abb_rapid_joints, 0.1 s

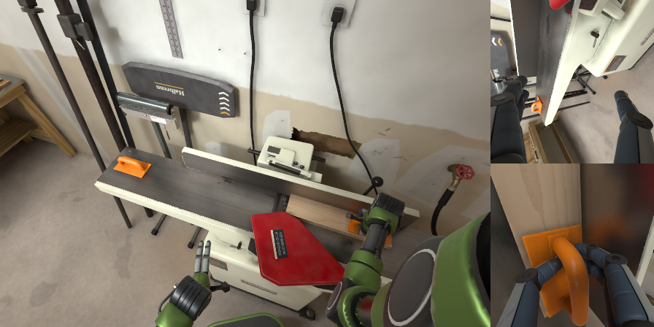R joints 46 5 84 -3 -95 -16, 416 -544 49, 47 -28 -84, 73 -41 55, 2, tips 0 -9 143, 12 11 147, -12 10 146. L joints -42 -30 119 -5 -81 33, 342 76 110, 76 -12 -64, -63 11 -77, 126, tips 0 75 145, 12 -74 147, -12 -74 147. Torso joints 749. Base. Camera 99 -12 948, 60 -11 -79, -18 -98 0
T_ROB_R: MoveAbsJ [45.5,4.5,83.9,-2.6,-95.1,-15.6], vmax, fine, tool0;
T_ROB_R: g_MoveTo 2.5;
T_ROB_R: Set_thumb [0.0,-9.1,143.2];
T_ROB_R: Set_index [11.5,10.6,146.6];
T_ROB_R: Set_middle [-11.5,10.4,146.2];
T_ROB_L: MoveAbsJ [-41.9,-29.7,119.3,-5.4,-81.3,32.9], vmax, fine, tool0;
T_ROB_L: g_MoveTo 126.1;
T_ROB_L: Set_thumb [0.0,74.6,145.5];
T_ROB_L: Set_index [11.5,-74.1,146.5];
T_ROB_L: Set_middle [-11.5,-74.1,146.5];
Set_torso [749.4];
Set_base [0.0,0.0,0.0];

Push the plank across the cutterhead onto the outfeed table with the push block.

T_ROB_R: MoveAbsJ [43.4,4.7,81.2,-2.0,-93.9,-13.6], vmax, fine, tool0;
T_ROB_R: g_MoveTo 38.6;
T_ROB_R: Set_thumb [0.0,-44.7,150.1];
T_ROB_R: Set_index [11.5,10.8,146.4];
T_ROB_R: Set_middle [-11.5,10.6,146.1];
T_ROB_L: MoveAbsJ [-41.8,-29.4,119.3,-5.4,-81.7,32.7], vmax, fine, tool0;
T_ROB_L: Set_thumb [0.0,74.5,145.8];
Set_torso [748.2];
